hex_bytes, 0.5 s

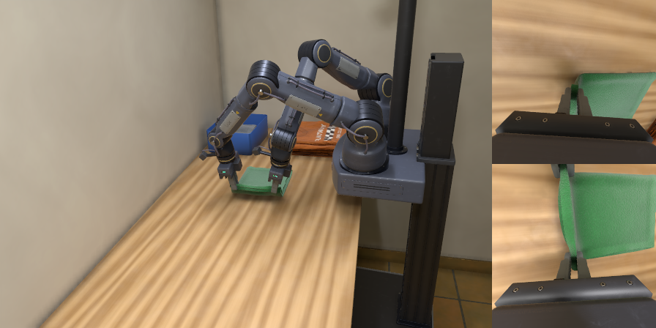R 66 755 1431, -14 95 27, 28 -23 93, 11. L -82 755 1470, 16 97 18, 28 -22 93, 11. Base. Camera 809, -2 41 91, 100 5 0

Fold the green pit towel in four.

85CAF26569A980E856F0E7D2AFA6499AB8047CDF22800800800
